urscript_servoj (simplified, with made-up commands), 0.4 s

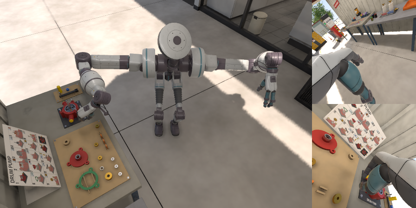R joints 28 97 14 121 54 -112 84, 548 -632 114, -25 -25 -94, 40 -90 14, 5, tips 22 40 153, 24 76 155, 9 54 93. L joints 8 79 71 118 88 -97 17, 508 568 259, 0 0 -100, -100 0 0, 119, tips 21 14 152, 30 -130 154, 6 -130 154. Torso joints 270. Base. Camera 1401 -158 1230, -66 1 -75, 2 100 0
right: servoj([0.4957, 1.6924, 0.2387, 2.1103, 0.9411, -1.9492, 1.4584])
right: rq_move(245)
right: set_thumb([0.022, 0.040, 0.153])
right: set_index([0.024, 0.076, 0.155])
right: set_middle([0.009, 0.054, 0.093])
left: servoj([0.1436, 1.3722, 1.2472, 2.0633, 1.5439, -1.6957, 0.3054])
left: rq_move(0)
left: set_thumb([0.021, 0.014, 0.152])
left: set_index([0.030, -0.130, 0.154])
left: set_middle([0.006, -0.130, 0.154])
set_torso([0.270])
set_base([0.000, 0.000, 0.0000])

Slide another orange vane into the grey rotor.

right: servoj([0.4556, 1.7301, 0.2535, 2.1072, 0.9726, -1.9218, 1.4938])
right: rq_move(244)
right: set_index([0.024, 0.077, 0.155])
set_base([0.000, 0.000, -0.0001])
